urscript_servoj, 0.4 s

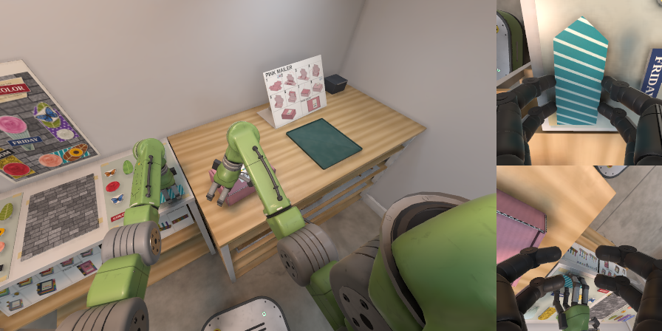R joints -9 -23 93 45 77 -142 -68, 475 -49 969, 0 35 -94, -77 60 22, 34, tips 19 -25 130, 18 25 131, -18 25 130, -18 -25 131. L joints -6 30 31 35 39 -117 -123, 635 134 837, 1 0 -100, 98 19 1, 50, tips 18 32 147, 18 -34 146, -18 -35 146, -18 31 146. Torso joints 705. Base. Head -19 50. Camera 107 -25 1548, 61 -21 -77, -32 -95 0
servoj([-0.1568, -0.4009, 1.6205, 0.7804, 1.3372, -2.4758, -1.1898]) # right
rq_move(186) # right
set_thumb([0.019, -0.025, 0.130]) # right
set_index([0.018, 0.025, 0.131]) # right
set_middle([-0.018, 0.025, 0.130]) # right
set_ring([-0.018, -0.025, 0.131]) # right
servoj([-0.1133, 0.5167, 0.5435, 0.6142, 0.6885, -2.0473, -2.1521]) # left
rq_move(154) # left
set_thumb([0.018, 0.032, 0.147]) # left
set_index([0.018, -0.034, 0.146]) # left
set_middle([-0.018, -0.035, 0.146]) # left
set_ring([-0.018, 0.031, 0.146]) # left
set_torso([0.705])
set_base([0.000, 0.000, 0.0000])
set_head([-0.3293, 0.8694])

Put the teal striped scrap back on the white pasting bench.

servoj([-0.1568, -0.4000, 1.6200, 0.7798, 1.3371, -2.4758, -1.1899]) # right
rq_move(102) # right
set_thumb([0.019, -0.047, 0.146]) # right
set_index([0.018, 0.046, 0.146]) # right
set_middle([-0.018, 0.046, 0.146]) # right
set_ring([-0.018, -0.046, 0.146]) # right
servoj([-0.1142, 0.5189, 0.5397, 0.6129, 0.6859, -2.0428, -2.1537]) # left
rq_move(140) # left
set_thumb([0.018, 0.036, 0.147]) # left
set_index([0.018, -0.038, 0.146]) # left
set_middle([-0.018, -0.039, 0.146]) # left
set_ring([-0.018, 0.035, 0.146]) # left
set_base([0.000, 0.000, -0.0002])
set_head([-0.3277, 0.8691])
